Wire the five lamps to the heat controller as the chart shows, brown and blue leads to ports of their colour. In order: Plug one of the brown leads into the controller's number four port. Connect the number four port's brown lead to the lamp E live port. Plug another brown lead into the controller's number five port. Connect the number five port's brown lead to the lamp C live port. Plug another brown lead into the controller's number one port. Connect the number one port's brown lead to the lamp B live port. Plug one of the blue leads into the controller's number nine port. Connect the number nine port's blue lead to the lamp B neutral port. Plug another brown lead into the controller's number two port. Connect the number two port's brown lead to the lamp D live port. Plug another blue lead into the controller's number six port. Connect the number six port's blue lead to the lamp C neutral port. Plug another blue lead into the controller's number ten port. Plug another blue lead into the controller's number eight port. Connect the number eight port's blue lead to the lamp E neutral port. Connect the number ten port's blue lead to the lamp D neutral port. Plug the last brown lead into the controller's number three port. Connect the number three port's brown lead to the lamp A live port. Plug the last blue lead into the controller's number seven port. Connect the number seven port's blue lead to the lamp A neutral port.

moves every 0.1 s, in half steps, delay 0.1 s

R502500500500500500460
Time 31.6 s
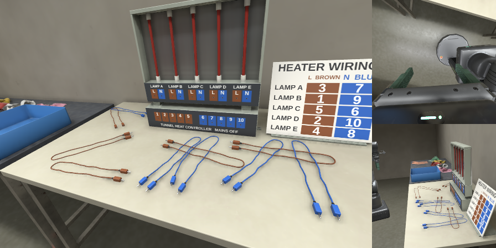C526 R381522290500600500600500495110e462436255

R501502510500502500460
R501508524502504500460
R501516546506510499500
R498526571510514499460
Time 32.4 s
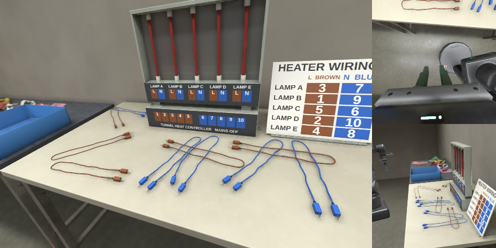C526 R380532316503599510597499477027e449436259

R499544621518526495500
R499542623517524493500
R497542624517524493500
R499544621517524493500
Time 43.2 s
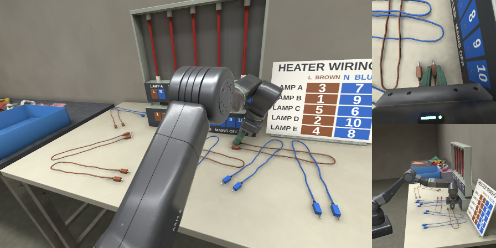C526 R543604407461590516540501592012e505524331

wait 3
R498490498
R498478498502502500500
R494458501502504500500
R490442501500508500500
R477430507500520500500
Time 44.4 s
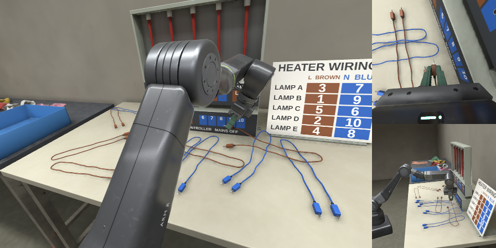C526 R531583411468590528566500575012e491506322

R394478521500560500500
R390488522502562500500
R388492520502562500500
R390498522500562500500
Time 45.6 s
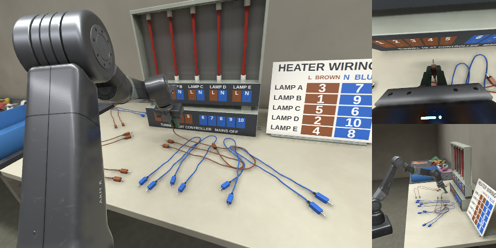C526 R480591431515590542594500467012e456500324

R504502514
R505500505500502500500
R502498502
R500498500
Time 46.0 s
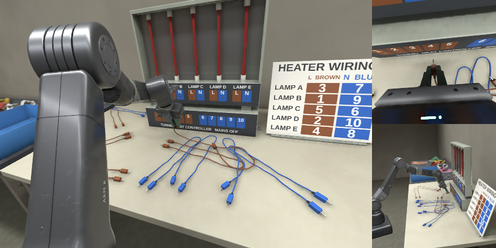C526 R481592435516590541593500464012e456503327

hold
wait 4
R502498498
hold
R502500500
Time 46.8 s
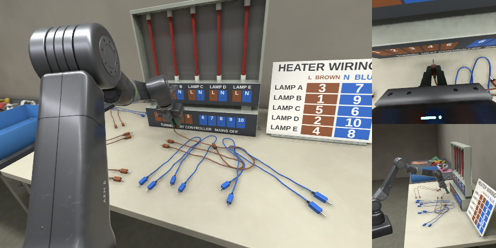C526 R481592435516590541593500463012e456503328

hold
hold
hold
R501494504502498500500
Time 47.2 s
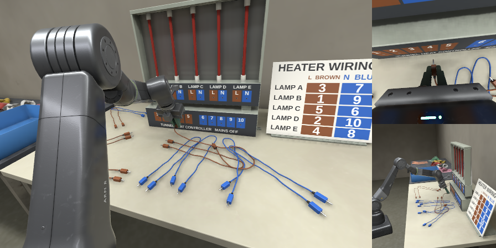C526 R482592435516590541593500463012e456503328

R500494512
R503496518500498502500
R507498523
R509498521
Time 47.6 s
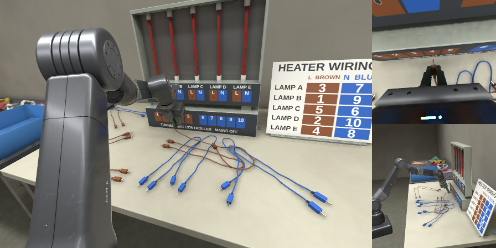C526 R482592439515590541594501465012e457506331

R507498517
R506496515
R508498517
R509498519
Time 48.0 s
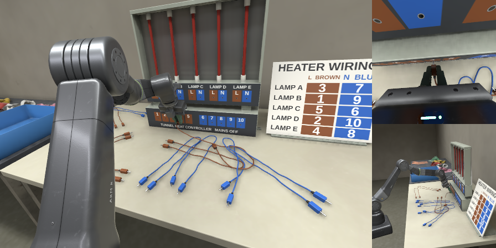C526 R484592443515590541594501465012e457508333

R509498519
R506498517
hold
hold
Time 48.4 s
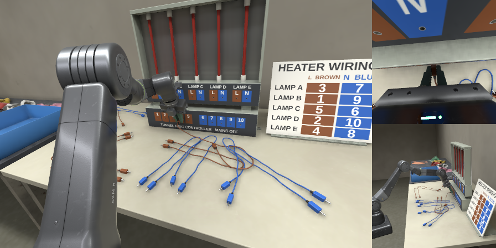C526 R484592445514591540594501465012e458510335

hold
R502498502502500500500
R500498498500500500500
hold
hold
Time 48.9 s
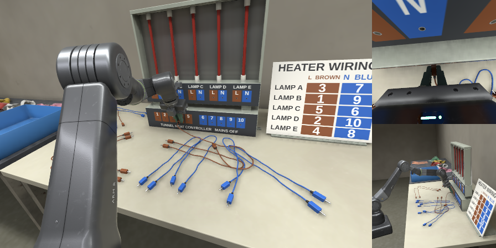C526 R484592445514591540594501465012e458510335

R502498498
hold
hold
R500498498500500500515
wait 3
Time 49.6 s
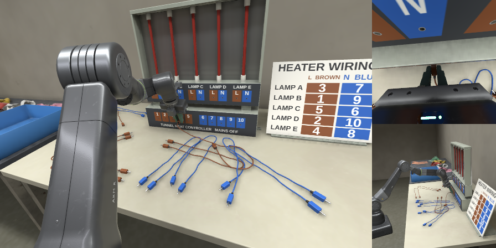C526 R484592445514591540594501465024e458510335

R500498498
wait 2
R497492490
R493484479
R488472461500498500500
